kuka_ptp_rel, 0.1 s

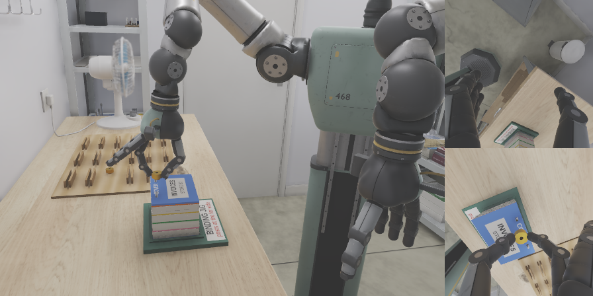R joints -17 134 2 123 -54 20 -144, 423 -432 161, 3 -11 -99, 22 -97 11, 18, tips 0 -14 144, 23 104 128, 0 21 147, -23 104 128. L joints 118 1 -120 75 -68 34 -48, 593 2 177, 1 -1 -100, 86 -51 2, 126, tips 0 73 145, 23 -71 147, 0 -71 147, -23 -71 147. Torso joints 774. Base. Camera 1077 -93 485, -90 -26 -34, -29 96 3

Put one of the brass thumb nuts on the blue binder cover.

R: PTP_REL {A1 -0.34, A2 0.22, A3 0.36, A4 -0.08, A5 0.02, A6 0.09, A7 0.26}
R: GRIP(3.5)
L: PTP_REL {A1 -0.09, A2 0.13, A3 -0.13, A4 -0.12, A5 0.09, A6 0.06, A7 -0.21}
L: GRIP(125.6)
